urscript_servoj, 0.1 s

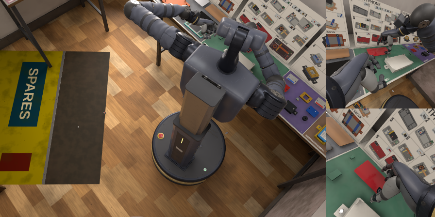R joints 49 1 -59 93 13 -97 59, 537 78 854, -2 2 -100, 100 5 -2, 59, tips 15 -3 125, 15 97 125, 6 44 74, -10 41 66, -22 39 60. L joints 43 84 -69 116 140 -31 -17, 399 218 881, -28 -72 -63, -93 37 0, 9, tips 18 -30 107, 18 -64 108, 6 -43 74, -10 -40 66, -21 -39 60. Torso joints 642. Base. Camera -596 -141 2164, 33 22 -92, 62 -79 4
servoj([0.8594, 0.0102, -1.0268, 1.6202, 0.2330, -1.6944, 1.0239]) # right
rq_move(99) # right
set_thumb([0.015, -0.003, 0.125]) # right
set_index([0.015, 0.097, 0.125]) # right
set_middle([0.006, 0.044, 0.074]) # right
set_ring([-0.010, 0.041, 0.066]) # right
set_little([-0.022, 0.039, 0.060]) # right
servoj([0.7497, 1.4639, -1.2023, 2.0241, 2.4378, -0.5450, -0.2935]) # left
rq_move(231) # left
set_thumb([0.018, -0.030, 0.107]) # left
set_index([0.018, -0.064, 0.108]) # left
set_middle([0.006, -0.043, 0.074]) # left
set_ring([-0.010, -0.040, 0.066]) # left
set_little([-0.021, -0.039, 0.060]) # left
set_torso([0.642])
set_base([0.000, 0.000, 0.0000])

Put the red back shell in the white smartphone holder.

servoj([0.8707, -0.0276, -1.0598, 1.5217, 0.1523, -1.6969, 1.2153]) # right
rq_move(98) # right
set_index([0.015, 0.098, 0.126]) # right
set_ring([-0.010, 0.041, 0.065]) # right
set_little([-0.021, 0.039, 0.060]) # right
servoj([0.7480, 1.4608, -1.2035, 2.0217, 2.4373, -0.5435, -0.2956]) # left
rq_move(232) # left
set_index([0.017, -0.064, 0.108]) # left
set_middle([0.006, -0.043, 0.075]) # left
set_little([-0.021, -0.039, 0.059]) # left
set_torso([0.643])
set_base([0.000, 0.000, 0.0001])
